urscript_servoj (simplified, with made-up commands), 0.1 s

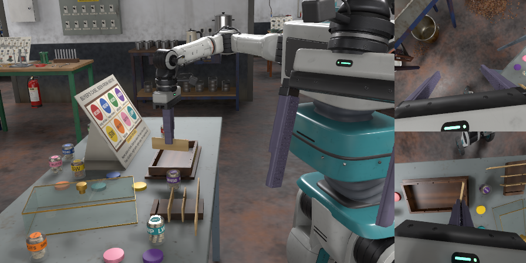R joints 97 77 -102 111 -91 84 -113, 398 -386 125, 0 0 -100, 54 84 0, 3. L joints 114 85 -81 122 -87 110 -115, 365 424 321, 26 15 -95, 50 -87 0, 128. Torso joints 403. Base. Camera 615 782 539, -24 -92 -31, -96 27 -3
right: servoj([1.6852, 1.3422, -1.7778, 1.9452, -1.5821, 1.4674, -1.9761])
right: rq_move(249)
left: servoj([1.9960, 1.4910, -1.4156, 2.1323, -1.5119, 1.9210, -2.0138])
left: rq_move(0)
set_torso([0.403])
set_base([0.000, 0.000, 0.0000])

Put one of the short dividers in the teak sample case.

right: servoj([1.6640, 1.3904, -1.7835, 1.9248, -1.5969, 1.4551, -2.1737])
right: rq_move(255)
set_base([0.000, 0.000, -0.0004])
